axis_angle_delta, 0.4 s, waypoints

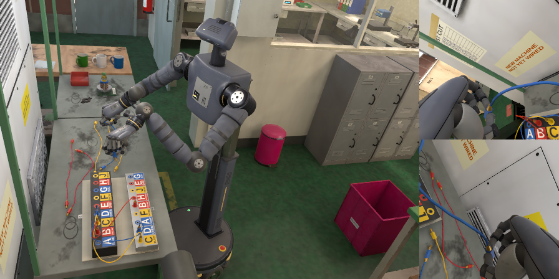R 494 -243 260, 12 -32 -94, 99 4 11, 2, tips 17 34 107, 18 57 108, 7 45 63, -10 43 56, -22 42 50. L 627 121 358, 30 33 -89, -95 0 -32, 2, tips 18 -34 107, 19 -57 108, 7 -45 63, -10 -43 56, -22 -41 51. Base. Camera 1097 1164 1237, -57 -61 -55, -79 60 14

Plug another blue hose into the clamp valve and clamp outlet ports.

right position: 0.1 0.0 -10.4; rotation: -0.91 -0.35 0.24 0.1; gripper: 0.0; thumb: 0.1 1.2 -0.7; index: 0.2 -1.1 -0.7; middle: 0.0 0.0 0.0; ring: 0.0 0.0 0.0; little: 0.1 0.0 0.0
left position: 0.1 0.1 -10.3; gripper: 0.0; thumb: 0.3 -2.3 -1.6; index: 0.5 2.1 -1.7; middle: 0.0 0.0 0.0; ring: 0.0 0.0 0.0; little: 0.1 0.1 0.1
base: 0.0 0.0 0.0
